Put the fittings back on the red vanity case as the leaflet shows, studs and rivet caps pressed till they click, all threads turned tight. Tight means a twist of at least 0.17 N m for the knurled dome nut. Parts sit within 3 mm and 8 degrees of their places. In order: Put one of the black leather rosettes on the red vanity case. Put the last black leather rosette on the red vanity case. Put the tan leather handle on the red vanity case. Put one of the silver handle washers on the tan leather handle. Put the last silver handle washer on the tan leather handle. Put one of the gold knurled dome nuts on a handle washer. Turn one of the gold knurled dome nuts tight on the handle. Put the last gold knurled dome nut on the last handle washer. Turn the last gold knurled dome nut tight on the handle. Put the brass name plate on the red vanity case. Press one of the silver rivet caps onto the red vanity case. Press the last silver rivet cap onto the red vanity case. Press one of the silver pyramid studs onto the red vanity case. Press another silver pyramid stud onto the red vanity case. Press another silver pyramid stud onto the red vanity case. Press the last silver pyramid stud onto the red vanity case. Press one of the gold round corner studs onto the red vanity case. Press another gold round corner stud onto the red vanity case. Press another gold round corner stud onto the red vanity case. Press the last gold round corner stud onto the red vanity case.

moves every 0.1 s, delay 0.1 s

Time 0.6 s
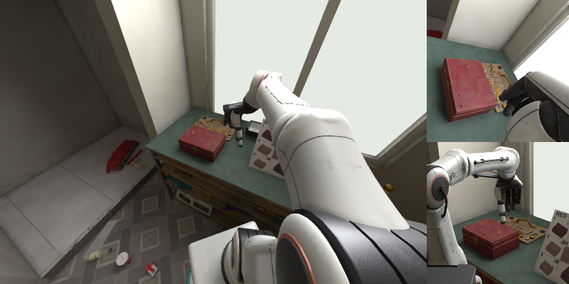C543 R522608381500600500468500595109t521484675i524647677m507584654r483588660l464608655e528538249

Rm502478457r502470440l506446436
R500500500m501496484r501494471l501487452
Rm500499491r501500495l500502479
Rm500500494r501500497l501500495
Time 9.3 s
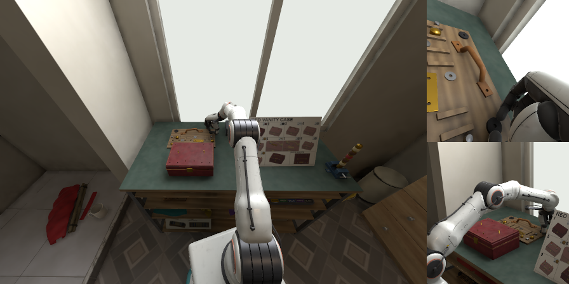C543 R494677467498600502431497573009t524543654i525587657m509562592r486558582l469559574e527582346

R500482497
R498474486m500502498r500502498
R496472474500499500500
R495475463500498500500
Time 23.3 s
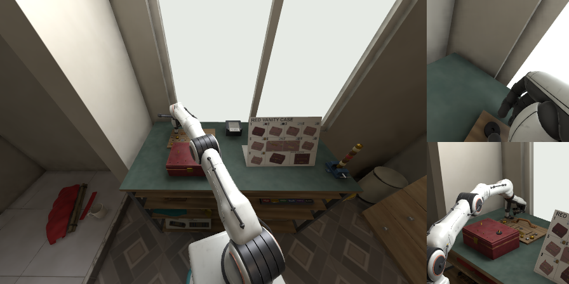C543 R426674469484599500487498599017t524539655i524594657m509561605r486557594l470555584e493600345

hold
R502498498
hold
hold
hold
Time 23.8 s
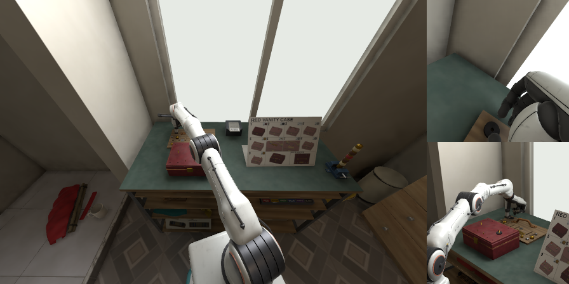C543 R426674469484599500487498599017t524539655i524594657m509561605r486557594l470555584e493599344

R501500499
R501502498
R501504498
R500504498
R501504499
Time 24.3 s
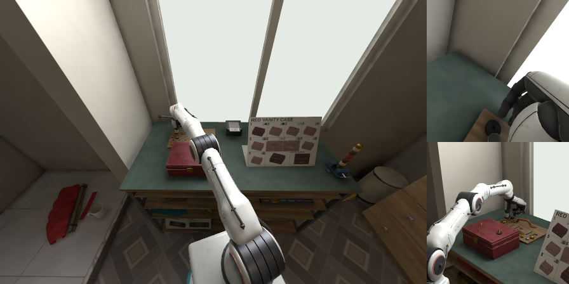C543 R426675468484599500487498599017t524539655i524594657m509561605r486557594l470555584e493600344

R501504499
hold
hold
Rt500503500i500497500
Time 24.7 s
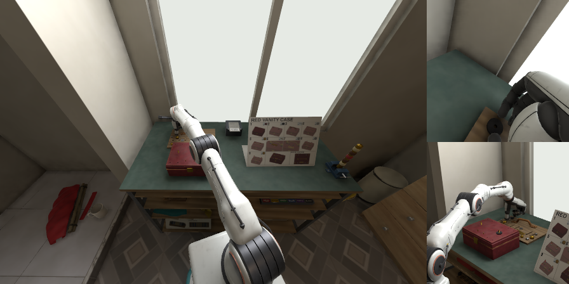C543 R426677468484599500487498599017t524539655i524594657m509561605r486557594l470555584e493600345

Rt500505500i500495500
Ri500495500
Rt500503500i501495500
Rt500502500i501495500
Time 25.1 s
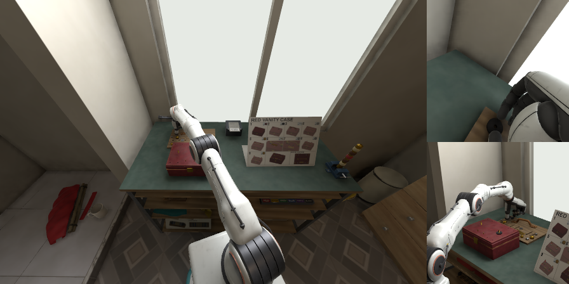C543 R426677468484599500487498599010t524544655i525589657m509561605r486557594l470555584e493600345

Rt500502500i501495500
Rt500499499i500498499
Rt500502498i500497498m500500497r500500497l501500498
Rt500503497i500496497m500499495r500500496l501501496
Rr500500496
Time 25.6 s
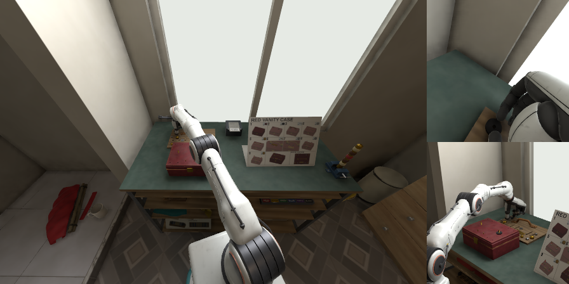C543 R426677468484599500487498599010t524543655i525587657m509561604r486557592l470556583e493600345

Rt501506498i501495498m500500495r500500496l501501496
Rm500500495r500500496l501501497
Rr500500496l501501497
Rt500505499m500500496r499501496l500501497
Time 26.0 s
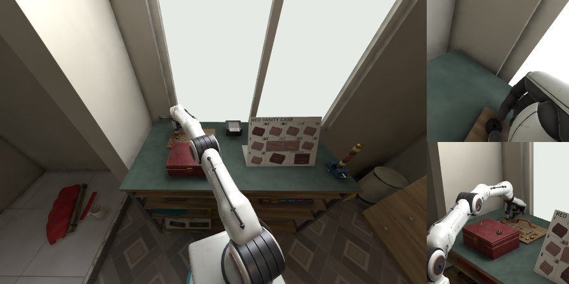C543 R426677468484599500487498599009t525543654i525587657m509561597r486557587l470557578e493600345

Rm500500496r499501496l500500497
R501497499m500500496r500501496l500501497
R501489499m500501497r500501496l500501497
R502480498
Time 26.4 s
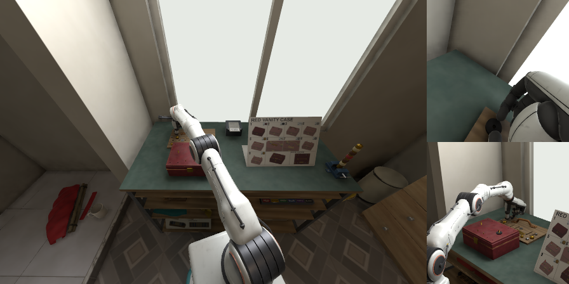C543 R426676468484599500487498599009t524543655i525587657m509561592r486558582l470558574e493599344

R504470489500501499500m500502498r499502498l500501498
R507466479500503499500
R508471470501503500500
R510483464500503500500
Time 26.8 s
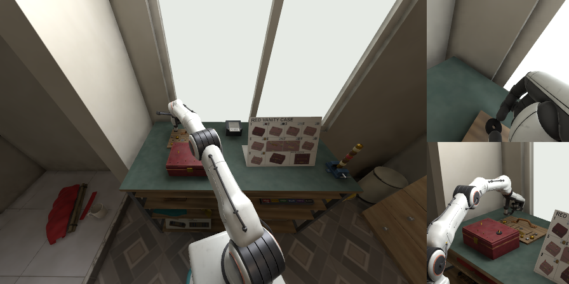C543 R428664463484599502490497599010t524543655i525587657m509563590r486560580l469559572e495581337

R511490460
R513489455499503499500
R515487449499504499500
R515486447499503499500
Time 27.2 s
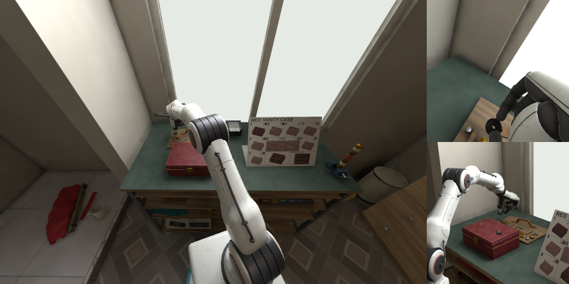C543 R433659445484599503494496600010t524543655i525587657m509563590r486560580l469559572e500561322

R515487447499503499500
R515488448498503499500
R515487447498503499500
R515487448498504499500
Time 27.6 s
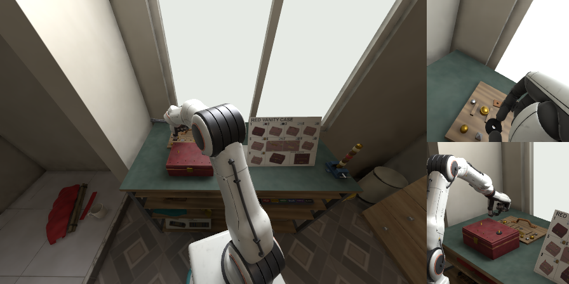C543 R440653422484599505499495600010t524543655i525587657m509563590r486560580l469559572e507547305

R515488449498504499500
R514489451499503499500
R513489455499503499500
R512491461
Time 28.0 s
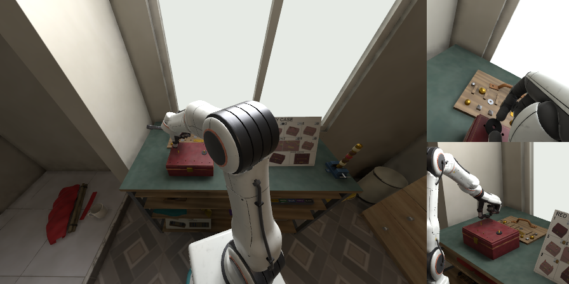C543 R447648401484599507505494600010t524543655i525587657m509563590r486560580l469559572e516539288

R509495470498501499500
R505503483498501500500
R502508492
R501506498
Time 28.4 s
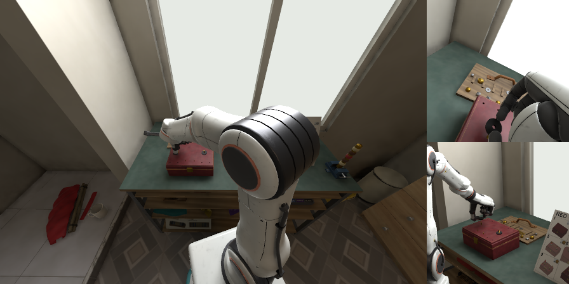C543 R450647391484599506507495600010t524543655i525587657m509563590r486560580l469559572e519538283

hold
R501499499499500499500
hold
hold
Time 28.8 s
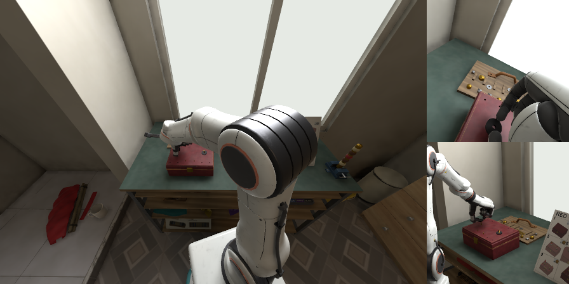C543 R450649390485599505507496600010t524543655i525587657m509563590r486560580l469559572e519538283

hold
R501499500
R501500501
hold
hold
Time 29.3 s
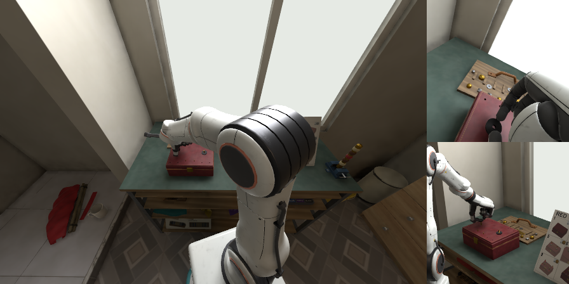C543 R450649391486599505507496600010t524543655i525587657m509563590r486560580l469559572e519538283

hold
R501499500500500501500
R502499500499500502500
R504500499498500502500
hold
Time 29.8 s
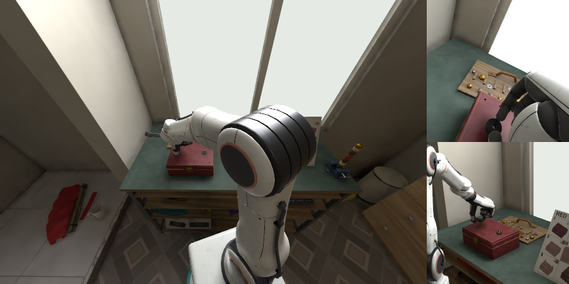C543 R450649391484599503507498600010t524543655i525587657m509563590r486560580l469559572e519538283

hold
R501502500
R501504500
R501505499
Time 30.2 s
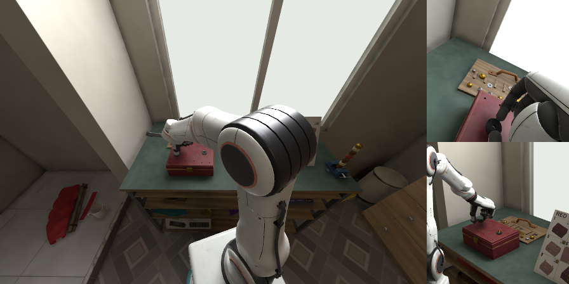C543 R450650391483599503507498600010t524543655i525587657m509563590r486560580l469559572e519538284

R501505499
R501505499
R501505499
R501505499
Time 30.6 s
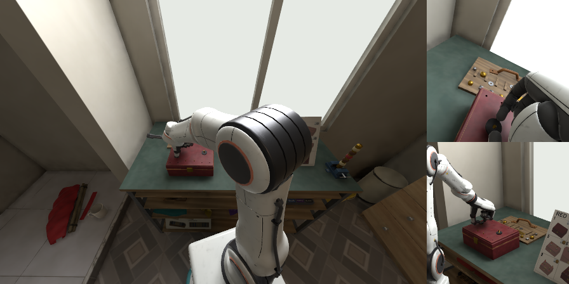C543 R450653390483599503507498600010t524543655i525587657m509563590r486560580l469559572e518538285

R501505500
R501504500500500500500
R501503499
R501502499
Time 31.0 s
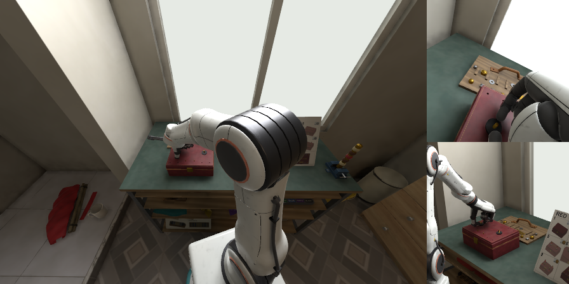C543 R450655390484599503507498600010t524543655i525587657m509563590r486560580l469559572e517538286

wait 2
Rt501504499i501497499
Rt500501500i500499500
Rt500499500i500501500
Rt500498500i500502500
Rt500497500i500503500
Ri499504500m500499503r500499502l500499502
